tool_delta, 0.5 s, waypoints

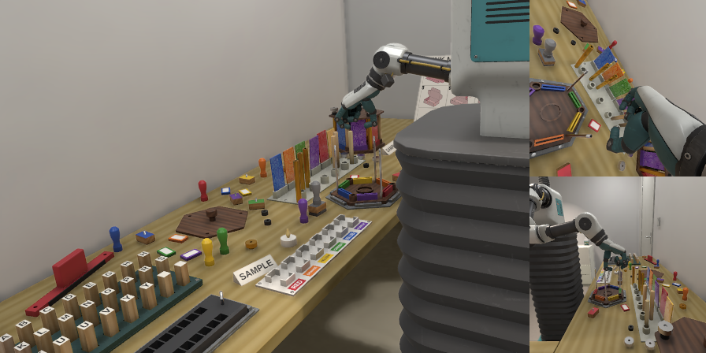R 224 383 1486, 3 98 17, -98 0 19, 22, tips 16 21 106, 17 73 107, 6 43 74, -10 40 66, -21 39 60. Base. Camera 546, -3 32 95, 99 10 0

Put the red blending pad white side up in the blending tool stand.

R473514591497491487501t500500500i499500500m500500500r500500500l500500500 B500500500
